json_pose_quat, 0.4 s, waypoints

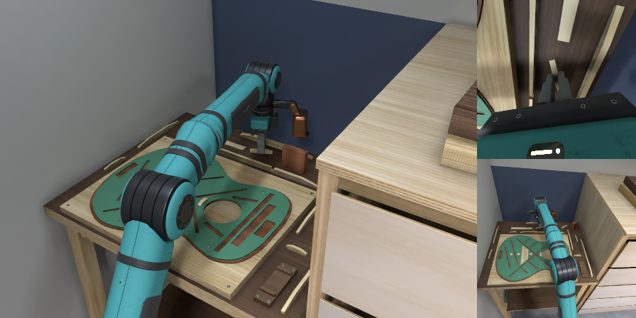R 962 -153 7, 0 0 -100, 100 5 0, 9. Camera -284 -397 822, 80 20 -56, 23 -97 -2
{"arm": {"position": [0.962, -0.153, 0.007], "rotation": [0.001, -0.689, -0.725, 0.000], "gripper": 0.009}}

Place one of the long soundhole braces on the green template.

{"arm": {"position": [0.835, -0.139, 0.048], "rotation": [0.000, -0.767, -0.642, -0.002], "gripper": 0.000}}
